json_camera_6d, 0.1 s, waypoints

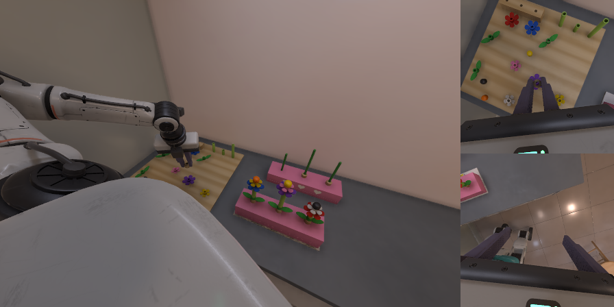R 384 221 65, 0 77 64, 63 50 -60, 128. L -171 38 632, -4 50 86, 99 -7 8, 19. Base. Head 51 40. Camera 551, 0 -77 -64
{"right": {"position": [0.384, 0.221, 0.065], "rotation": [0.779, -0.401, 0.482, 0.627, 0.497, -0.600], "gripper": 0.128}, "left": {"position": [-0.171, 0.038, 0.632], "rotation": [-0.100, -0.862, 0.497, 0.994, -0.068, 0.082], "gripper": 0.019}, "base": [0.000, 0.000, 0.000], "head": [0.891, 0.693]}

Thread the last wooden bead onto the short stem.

{"right": {"position": [0.384, 0.221, 0.064], "rotation": [0.779, -0.401, 0.482, 0.627, 0.498, -0.599], "gripper": 0.128}, "left": {"position": [-0.103, 0.010, 0.630], "rotation": [0.083, -0.862, 0.500, 0.996, 0.057, -0.067], "gripper": 0.000}, "base": [0.000, 0.000, 0.001], "head": [0.883, 0.694]}
